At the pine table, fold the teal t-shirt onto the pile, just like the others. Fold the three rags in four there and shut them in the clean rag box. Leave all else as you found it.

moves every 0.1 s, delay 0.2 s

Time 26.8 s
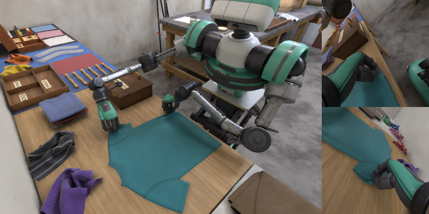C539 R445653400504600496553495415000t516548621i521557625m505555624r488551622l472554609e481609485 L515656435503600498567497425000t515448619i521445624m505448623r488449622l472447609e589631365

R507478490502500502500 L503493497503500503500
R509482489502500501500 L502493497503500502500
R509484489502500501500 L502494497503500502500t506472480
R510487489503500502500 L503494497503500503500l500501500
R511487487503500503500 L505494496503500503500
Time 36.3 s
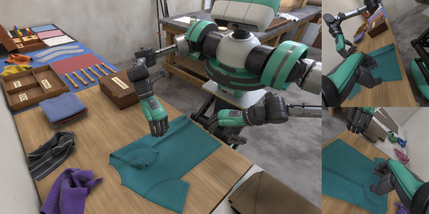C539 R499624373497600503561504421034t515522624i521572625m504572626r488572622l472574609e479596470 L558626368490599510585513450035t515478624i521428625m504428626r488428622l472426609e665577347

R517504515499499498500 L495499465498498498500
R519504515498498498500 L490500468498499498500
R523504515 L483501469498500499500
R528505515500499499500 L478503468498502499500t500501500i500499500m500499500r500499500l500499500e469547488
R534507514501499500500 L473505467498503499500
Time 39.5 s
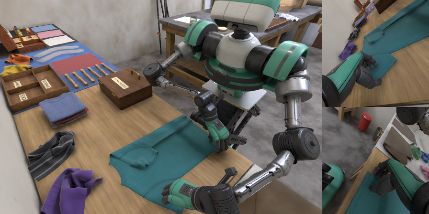C539 R562653377497600504566505425034t515522624i521572625m504572626r488573622l472574609e491613457 L517653316495600505579507438040t515480624i521426625m504426626r488426622l472423609e605611342

hold
Rm501501500
Ri499502500m501502500
L500500500
R500502500 L500502500
Ri500503501 L500503500
L500503500
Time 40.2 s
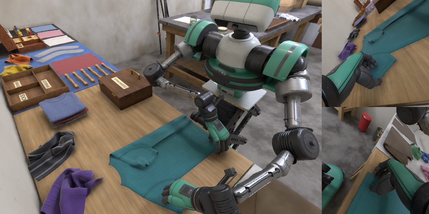C539 R562654377497600504566505425034t515522624i521571625m505572625r488573622l472574609e491613457 L517654316495600505579507439040t515480624i521426625m504426626r488426622l472423609e605611342

R500503500m499501501 L500502500
Ri500504501 L500503500
R500502501 L500503500
Ri500505501 L500503500
hold
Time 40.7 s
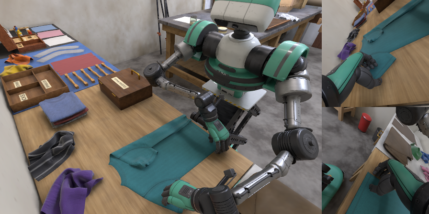C539 R562654377497600503566504425034t515522624i521570625m504572625r488573622l472574609e491613457 L517655317495600505579507439040t515480624i521426625m504426626r488426622l472423609e605611342

hold
Ri501505500
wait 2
R499503500m501500500
Rt500501500i500500501m500498500r500498500l501499500 Lt500498500i500503500m500502500r500502500l500502500
Rt501503500i500499500m500499500r500495500l501496500 L499503501t500496500i500502500r500506500l500506500
Rt501511498i499495499m500497499l500496500 Lt501488498i500505499m500504499l500506500
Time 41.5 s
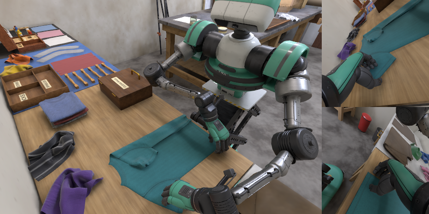C539 R562654377497600503566504425035t515522624i521573625m504572625r488573622l472574609e491613457 L517656316495600505579507439039t515480624i521426625m504426626r488426622l472423609e605611342

Rt502518496i499491498m500495499r500496500l500497500 Lt501479495i500509498m501506498r500505500l500505500
Rt501517495i499490498m500495499l500498500 Lt502475493i500512497m501507498l500503500
Rt502517494i500489498m500494499r500497500l500497500 Lt502475491i500514497m500509498r500503500l500503500
Rt499487504i501503502m500501502r500502500l500501500 Lt501489496i500508498m500506499r500504500l500504500
Rm500503502 L500501500t500501502i500503500m500503500r500505500l500505500
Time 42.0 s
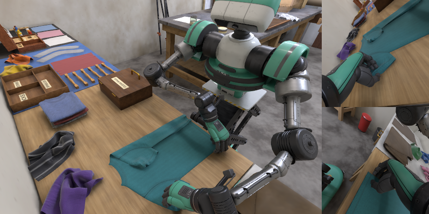C539 R562654377497600503566504425012t516539621i520565624m504567624r488567622l472569609e491614457 L517656317495600505579507439012t516461620i521436623m504433624r488433622l472430609e605612342

R500502500m500505502 L500502500t499506504i500502501m500501501r500505500l501505500
Ri500506501m500505502 L500503500t499508504i500500501m500500501l501504500
R501503500t500497500i500506501m500505502 Lt499507503m500500501r500504500l500504500
Rt500497500i500507502m500505502 Lt500505502m500500501l500503500
Rt500501500i500502501m500502501r500497500l500498500 L501504500t500504501i500498501
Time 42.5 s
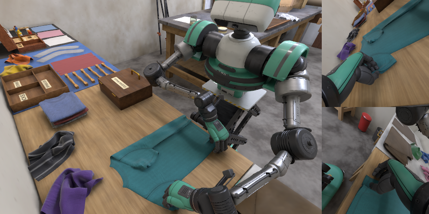C539 R562654377497600503566505425022t515527624i521564624m504566625r488569622l472570609e491613457 L517656317495600505579507439002t516457620i521440624m504439623r488439622l472437609e605612342

R500502500t500506499i500501500m500501500r500493500l500494500 Lt500506502i500497501m500498501r500499500l500499500
Rt501512497i500498499m500498499 L501504500t499509502i500495501m500495501r500494500l500494500
Rt501516496i500495499m500497499 L501503500t499512502i500493501m500494501r500492500l500492500
R500502500t501511497 Lt499512502i500494501m500494501l500493500
R500502500t500503499i500498500l500499500 Lt500512502i500495501
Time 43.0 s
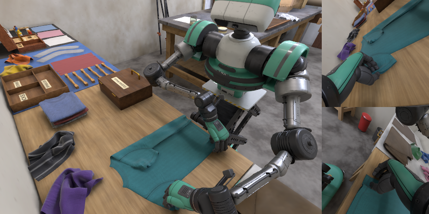C539 R562654377497600503566505425019t515532623i521565624m504566624r488563622l472565609e491613457 L516656317494600505579508439008t516462622i521439624m504439624r488440622l472438609e605612342

R500502500t500497501r500499500l500498500 Lt500512502m500497501
Rt499495502i500502501m500500501r500498500 L501504499t500512503
R500503500t499495502i500503501 L501504499t500512503
Rt500495502l500499500 L501504499t499512502
Rt500499501i500502501m500500501r500499500 Lt499505501i500503500m500503500r500502499l500502500
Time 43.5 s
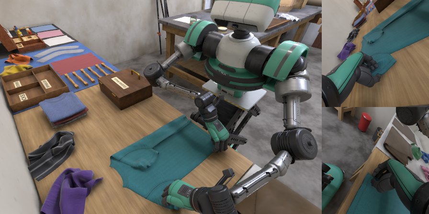C539 R562654377497600503566505425008t516539622i521561624m504563624r488561622l472563609e491614457 L516656317494600505579508439022t515469623i521432625m504432625r488434622l472431609e605612342

Rm500499501l500499500 Lt500497499i500503499m500502499r500504499l500505500
Rt499493501i500503501m500500501r500504500l500504500 L501504499t501484496i500509498m500504499r500504500
R500500499500500500500t499492501i500504501m500501501 L500501499t502474491i499513496m500506498
Rt499492502i500505502 Lt503475490i499512496m500507497
Rt500495501m500502501 Lt502485493i500509497m500506498r500503500l500503500
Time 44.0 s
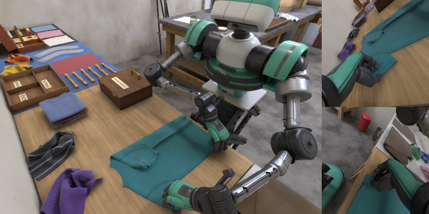C539 R562654377497600503566504425011t515535623i521560624m504562624r488560622l472562609e491614457 L517656317495600505579507439016t515467623i521436625m504435625r488437621l472435609e605612342

L500499500i500510497m500504499
Ri501504501 Lt502488495i500511497r500503500l500503500
Rt501500500 Li499512496m500504499r500502500l500502500
Rt501502500 Lt501493498i499509498m500503500r500502500l500502500
Rt500502500i500505501r500501500l500501500 Lt500496499i499507498m500502500r500502500
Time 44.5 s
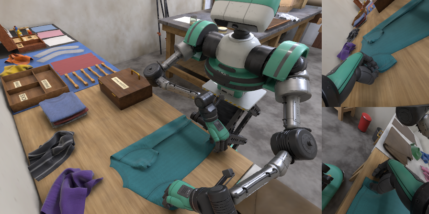C539 R562654377497600503566504425021t515527625i521563625m504564625r488564622l472566609e491613457 L516656317495600505579507439000t517454619i521440624m504441623r488441622l472439609e604612342

R500499501 Lt500499500i500505498m500501500r500501500
R500496501500500499500i500506501m500502500r500502500l500502500 Lt499511504i500498500m500499501r500498500l500498500
R500493500499500499500m500501500 Li500498501m500497502r500498500l500499500
R499491501498500499500t500499500i500500499m500501500 Lt500503501i500501500m500499500r500502500l500502500
R498493502t500497500m500502500r500502500l500502500 Lt501489496i500507498m500502499
R498496503499500499500t500498500i500498500m500501500r500501500l500501500 Lt502478491i500512496m500505498
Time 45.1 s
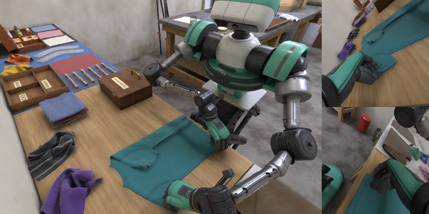C539 R562652377498600502566503425023t515529625i521569626m504565625r488566622l472568609e491613457 L516656317495600505579507439008t515463624i521439625m504440625r488441622l472440609e604612342

R498498503t500496500i500502500m500504500r500504500l500504500 Lt504471485i499516494m500508497
R498499504500500499500t500499500i500501500m500502500r500502500l500502500 Lt505468480i499519491m500509496
R498499504500500499500t500496500i500504500m500505500r500505500l500505500 Lt505467479i499522490m501509496r500501500l501501500
R498499504t500499500i500501500m500501500r500501500l500501500 Lt505466479m501510496
R499501502t500496500i500503500m500503500r500503500l500503500 Lt506466479i498523490r500502500l500502500
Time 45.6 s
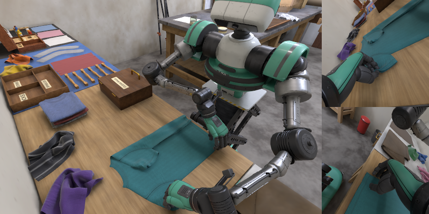C539 R561650378499600501566501425028t515525625i521568626m504569625r488569622l472571609e490613460 L516656317495600505579507439000t516455621i523442625m504443624r488444622l472442609e604612342

R500503501499500500500 Lt507466478i502525489
Lm501511495r500502500l500502500
Lt505467478i498527488m501511495
hold
Lt504466478r500501500l500501500
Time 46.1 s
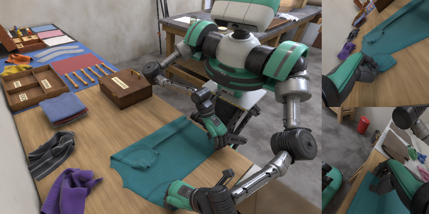C539 R560651379500600500566500425036t515521625i521572626m504572626r487573622l472575609e489613461 L516656317495600505579507439000t518453621i522440626m505444624r488447622l472445609e604612342

Lm500511495
R501502498 Lt504466477
R502504496
R503506496500500499500 Lt504466477i497527487
R504505496
R502503497
hold
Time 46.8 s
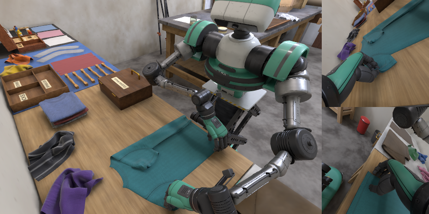C539 R561652378500600500566500425036t515521625i521572626m504572626r487573622l472575609e490614461 L516656317495600505579507439000t518453621i522440626m505445624r488448622l472446609e604612342

R500500500
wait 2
R500501500
R500502500
R500503500
R500504500
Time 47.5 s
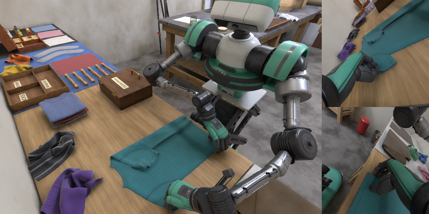C539 R562653377501600500566499425036t515521625i521572626m504572626r487573622l472575609e491615460 L516656317495600505579507439000t517453621i521440626m505445624r488448622l472446609e604612342

hold
hold
Rt501501500
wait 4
Rt501503500i500498500m500499500r500495500l500495500
Rt501511498i499495499m500497499r500493500l500493500
Rt502520496i499490498m500495499
R500502500t502525493i499488497m500494498r500497500
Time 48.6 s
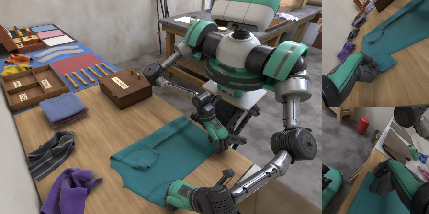C539 R562654377500600500566500425036t515521625i521572626m504572625r487573622l472574609e491615460 L516656317495600505579507439000t517453621i521440626m505445624r488448622l472446609e604612342

R500502500t503529488i500484495m500491497r500497500l501498500
Rt502520491i500488496m500491498r500496500l501496500
R500501501t501507498i500493499m500495500r500496500l500496500
R500502501t500501501i500495500m500499501r500496500l500496500
R500503500t499498502i500497500r500497500l500496500
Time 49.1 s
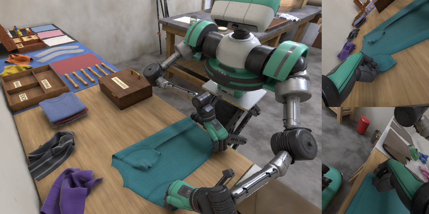C539 R562654377501600500566499425001t517545618i521560623m504562623r488564622l473566609e491615460 L516656317495600505579507439000t517453621i521440626m505445624r488448622l472446609e604612342

Rt499496502i500498500m500499501r500497500l500496500
Rt499496502m500500501l500498500
Rt499494502i500501501m500501501r500501500l500502500
Rt499490503i500504501m500501501r500504500l500504500
Rt499489504i500504502
R500503501t499492502i500503501r500499500l500499500
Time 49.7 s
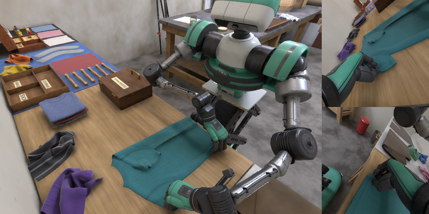C539 R562654377501600499566499425004t516541621i521558624m504561624r488559622l472561609e491615460 L516656317495600505579507439000t517453621i521440626m505445624r488448622l472446609e604612342

Rt500504499i500497499m500499500r500495500l500495500
Rt502516494i500491497m500495498r500494500l500495500
R499503501t503522492i500488496m500494498
Rt504526487i499485494m500492497
Rt505530483i499482492m501492497l500499500
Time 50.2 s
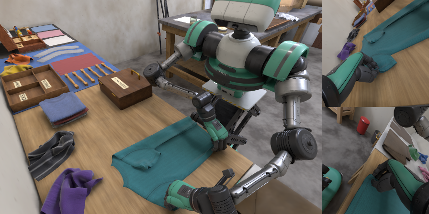C539 R562654377501600500566499425002t515541622i521557624m504560624r488557622l472559609e491615460 L516656317495600505579507439000t517453621i521440626m505445624r488448622l472446609e604612342

Rt505533479i498479490m501490496r500499500l500498500
R500503500t505534478i498478490
Rt505533479m500490496r500498500l500498500
Ri495479490
Ri499477489r500498500
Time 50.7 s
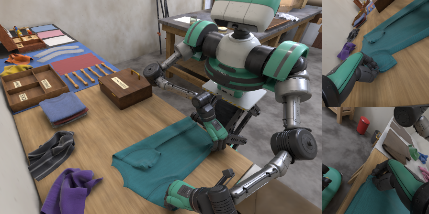C539 R562654377501600499566499425000t515546620i524556624m504557624r488555622l472557609e491615460 L516656317495600505579507439000t517453621i521440626m505445624r488448622l472446609e604612342

Rt508533479m502489495l500499500
hold
Ri498476489
hold
Rm500488495
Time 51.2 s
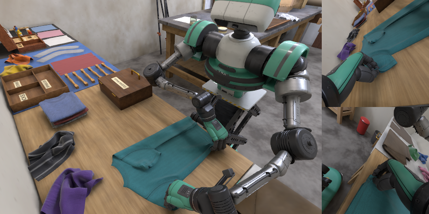C539 R562654377501600499566499425000t513546621i521557625m504557624r488553622l472555609e491615460 L516656317495600505579507439000t517453621i521440626m505445624r488448622l472446609e604612342

Rr500499500l501499500
hold
Rt507534478m501488494
R500503501l500499500 L499498501
R500501501i497476488 L499492502499500499500
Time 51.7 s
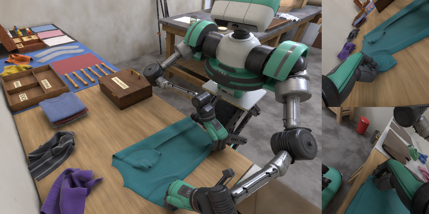C539 R562654377501600499566499425000t514546621i522557625m503557624r488552622l473554609e491615460 L516656317495600505579507439000t517453621i521440626m505445624r488448622l472446609e604612342

R500499501500500499500r500499500 L498485504498500499500
R500496502499500499500 L496478506498500499500
R499494502498500499500 L494475509498500498500
R499493501498500499500 L493476510498500497500
R499493501498500498500 L492479511498500498500
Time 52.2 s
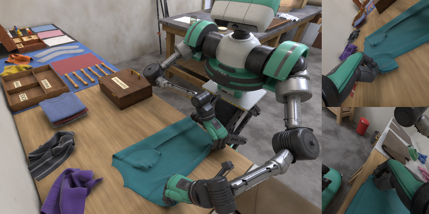C539 R562653377502600498566498425000t513546621i522557625m503557624r488551622l473553609e490615461 L515649319496600503579505438000t517453621i521440626m505445624r488448622l472446609e605610341

R499494502498500498500 L492482512498501498500
R498494503497500498500 L491484514497501498500
R497493504497500498500 L489486516497501497500
R497493505497501497500 L487487518497501497500
R496494506497501497500 L486488520497501497500
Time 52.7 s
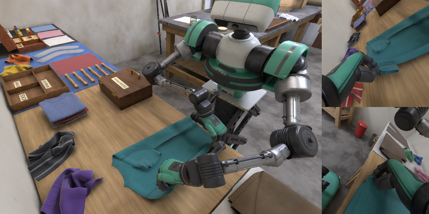C539 R561650378505600494566492425000t513546621i522557625m503557624r488551622l473553609e489615464 L510639325501600499578498438000t517453621i521440626m505445624r488448622l472446609e601607341

R495495507497501497500 L485490520497501497500
R495494507497501497500 L485491521497501497500
R495495507497501497500 L484492522496501498500
R495497507497501497500 L484495522496501498500
R495498508497501497500 L485497522497501497500
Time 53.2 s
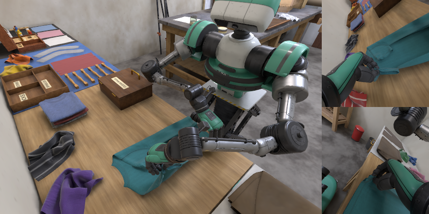C539 R558646381511599488564484425000t513546621i522557625m503557624r488551622l473553609e487615471 L502633335507600493577490436000t517453621i521440626m505445624r488448622l472446609e593604343

R495499508497501497500 L485499522497502496500
R495500507497501497500 L485502522496503496500
R494501507496502496500 L484504522496503497500e482492509
R494502508496502496500 L485506522496503497500
R495502508497501497500 L485507521496503496500
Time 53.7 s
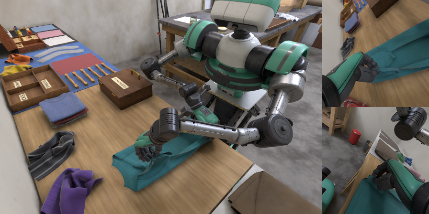C539 R555646385516597482561476425000t513546621i522557625m503557624r488551622l473553609e485616480 L494633346513598486573481435000t517453621i521440626m505445624r488448622l472446609e583601347

R495502508497501497500 L486509521496503496500
R495501507496501496500 L486509519496503496500
R495502507496501496500m502487494 L488511518496503496500
R495504507496501496500 L489513517495503495500
R496506507496501495500 L490516516495502495500
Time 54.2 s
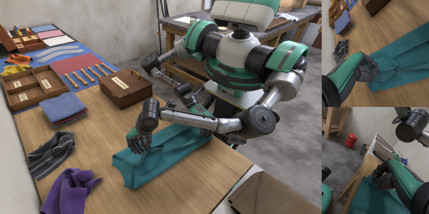C539 R553647388522595476558468425000t513546621i522557625m503557625r488551622l473553609e485616490 L487637356519596479568472433000t517453621i521440626m505445624r488448622l472446609e573598354

R496508506496501495500 L490519515495502495500
R496508505496501496500i497475488 L492520513495502496500
R497506505497500497500 L494517510497502497500
R498504503498500498500 L497511505498502498500e493497509
R500502501t508534478 L499505502e497496503
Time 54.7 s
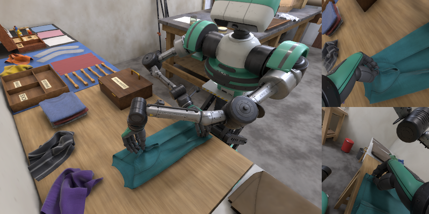C539 R550650391529590468553457427000t513547621i523556625m503557625r488551622l473553609e486616499 L481647364527591470562459433000t517453621i521440626m505445624r488448622l472446609e564597364

Le500498500
hold
Rl500499500
hold
hold
hold
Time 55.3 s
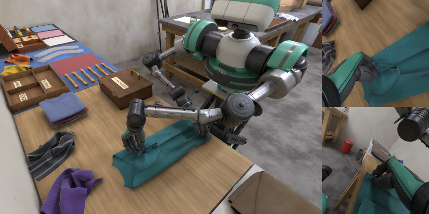C539 R550651392530589467553456428000t514547621i523556625m503558625r488551622l472553609e486616501 L481649365528591468560458432000t517453621i521440626m505445624r488448622l472446609e562596366

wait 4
L501499499
R502497497 L505499494
R504495494t507533479 L508499489t504466478
R504496495t506525486i497481491m501489495r500501500l500502500 L507499490t502475486i498522491m500508496r500499500l500499500
Rt503505498i497493497m501496498r500505500l500506500 L504500495t499495497i499511496m500501499r500495500l500495500
Rt501489503i497502500m501501500r500508500l501506500 L501500499t499511502i502502499m500496500r500493500l500494500
R499500502t501487503l500506500 Lt498513503m500496501l500494500
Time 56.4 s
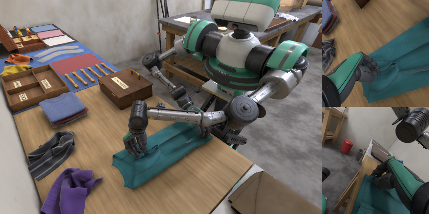C539 R551650390530589467553456428000t514547621i524556625m503558625r488551622l473553609e486617499 L483648361528591468560458432000t516453621i519439626m504445624r488448622l472446609e564597363

R499500503t502483503i498506500m500504500r500507500l500507500 L499500501t497517503i502498500m500493501r500494500l500494500
R498501503t501492501i499503500m500502500r500503500l499504500 Lt499509502m500496501
R498501503t500494500i500506500m500505500r500505500l500506500 L500501501t500506500i500495500m500495500r500495500l500495500
R497500504t500499500i500502500m500503500r500503500l500503500 L499500502t501501500i499497500m500498500r500497500l500497500
R494499508t500496500i500505500m500506500r500506500l500506500 L496499505t500503500i499495500m500495500r500495500l500495500
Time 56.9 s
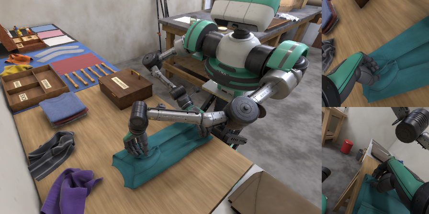C539 R551650391530589467553455428015t515531624i521561625m504561625r488561622l473563609e486616500 L483649361528591468560458432015t514469625i522439625m504438625r488439622l472437609e564597363

R489498513t500498500i500503500m500503500r500503500l500503500 L493497508t500502500i500497500m500498500r500497500l500498500
R483497520t500495500i500505500m500505500r500505500l500505500 L491495512500499500500t500505500i500495500m500495500r500495500l500495500
R479495524501501501500t500498500i500502500m500502500r500502500l500502500 L490492511501498502500t500502500i500498500m500498500r500498500l500498500e494490504
R478491522505504503500t500496500i500503500m500503500r500503500l500503500 L494487503504495505500t500503500i500497500m500497500r500497500l500496500e505493489
R479486516509506505500i500503500m500502500r500502500l500503500 L500481492506491508500e516500477
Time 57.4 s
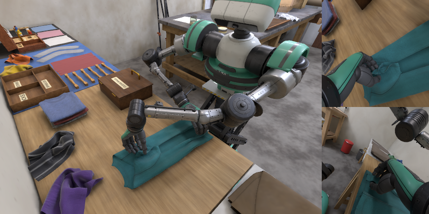C539 R546649396530589467553456428025t515527624i521567625m504567625r487568622l472569609e485612507 L481648364528591469560458432025t515473624i521433625m504433625r488432622l472431609e562596366

R477481510510506506500m500502500r500502500 L504476484507490510500t500503500i500498500m500498500r500498500
R475479507511506506500t500498500i500502500m500502500r500502500l500502500 L505473480508490510500i500498500m500498500r500498500l500498500
R474478506511507506500 L507474480508490510500
R473479505510507506500 L508476481507490509500
R473482504508507505500 L510481483506490507500
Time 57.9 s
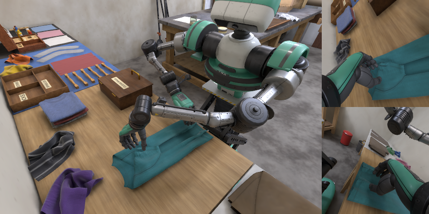C539 R532642405519595477549471418033t515523624i521571625m504571625r487571622l472573609e483602515 L480638361518596481575474439032t515477624i521429625m504429625r488429622l472427610e569595356

R473484503507508504500 L511485485505491506500
R472486502506508504500 L512488485504492504500
R471487501505508504500 L514489485503492503500
R470488499505508503500e497490498 L514489484503492503500
R470489498505508503500e496491496 L515491483503492503500
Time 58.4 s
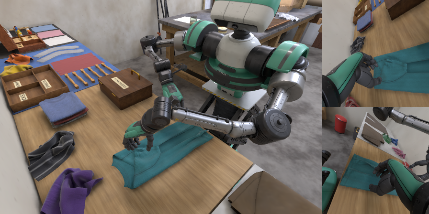C539 R517633407508599490538487408034t515522624i521572625m504571625r487572622l472574609e481595515 L485628352507599493587490451034t515477624i521429625m504429625r488428622l472426610e581597347

R469489496504508503500 L516493482503492503500
R469491495504508503500 L516495482503492503500
R474492495504507503500 L513496484503493502500
R481495497503505502500 L510499489502495501500e514499494
R490498498 L505499494
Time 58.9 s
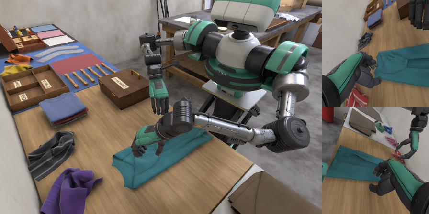C539 R501627405502600497524496403034t515522624i521572625m504571625r487572622l472574609e480592513 L493624343501600498594498465034t515477624i521429625m504429625r488428622l472426610e593599341

hold
R500500500500500501500 L500500501500500500500
hold
hold
R509500497500498500500r500499500
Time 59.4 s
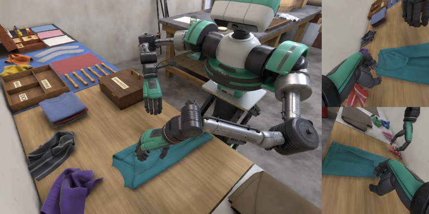C539 R495626404500600500520499402034t515522624i521572625m504571625r487572622l472574609e479591511 L495623340500600500595500469034t515477624i521429625m504429625r488428622l472426610e596599340

R518500494500495500500t500502500i500498500m500498500r500497500l500498500
R528501490500492500500t501504500m500499500
R535503486500490500500t501512498i500494499m500497499r500497500l500496500
R539505485500489500500t500502500i500497500m500497500
R538507486500490500500t500508498i500495499m500497499r500497500l500497500
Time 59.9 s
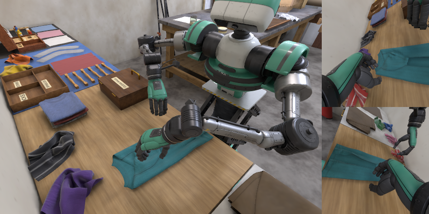C539 R502626402500600500526500404031t515524624i521570625m504570625r487570622l472572609e478593507 L495623341500600500595500469034t515477624i521429625m504429625r488428622l472426610e597599340

R537508486500490500500t499497501i500500501m500499500e497506473
R536509487500489500500t500501500i500499500r500497500l500497500 L500499500
R535510487500489500500t501514496i500493498m500496499
R534512487500489499500t500501501i500496500m500496501r500497500l500496500
R533512488500489499500t500498502
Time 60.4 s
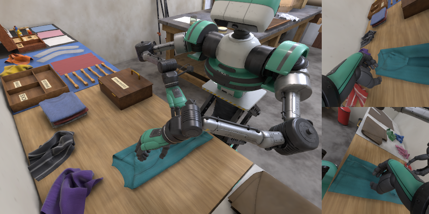C539 R521629395500600500543500410021t515530623i521566625m504567625r487566622l472569609e477597492 L495623340500600500595500469034t515477624i521429625m504429625r488428622l472426610e596599340

R533513488500490500500t499496503i500499502m500497501r500496500l500496500
R534516487500492500500t500503499i500498499m500498499
R534519487500495500500t501515495i500492497m500495498r500496500l500497500
R529524490499497500500t500501500i500499500m500499500
R521527493499497500500t501506499i500496500m500498500
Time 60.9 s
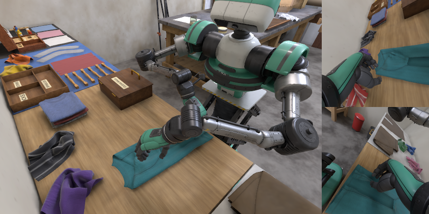C539 R541637388500600501561501420012t515534624i521560625m504562625r487561622l472563609e480603477 L495623340500600500595500469034t515477624i521429625m504429625r488428622l472426610e596599340

R511525498t502515494i500492497m500496498
R503520502t500496502i500501501m500499501
R499511502t500499500i500500501m500500501e500501505
R499504501t499491503i500503501e499498502
hold
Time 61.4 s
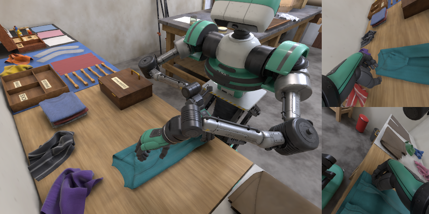C539 R551650386500600500564500423000t516545622i521556624m504558624r488559622l472561609e484610471 L495623340500600500595500469034t515477624i521429625m504429625r488428622l472426610e596599340

hold
hold
hold
R496500505
R492500510
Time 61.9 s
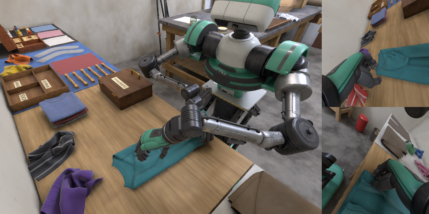C539 R550651386500600500564500423008t515536624i521559625m504559625r488559622l472561609e483609472 L495623340500600500595500469034t515477624i521429625m504429625r488428622l472426610e596599340

R487500516
R485500519
R484500520
R484500519
R485500518
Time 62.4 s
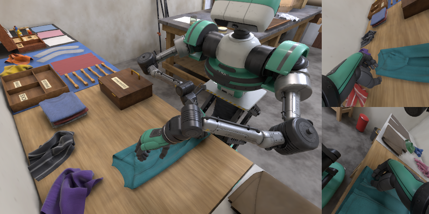C539 R545651392500600500564500423008t515536624i521559625m504559625r488559622l472561609e481608480 L495623340500600500595500469034t515477624i521429625m504429625r488428622l472426610e596599340

R485499516t500498500i500501500m500501500r500502500l501502500
R485495514501503499500
R484490512501507499500t500497500i500502500m500502500r500503500l500502500
R483485509500509500500i500502500m500502500l500502500
R482482506500510500500t500498500i500502500m500502500r500502500l500502500
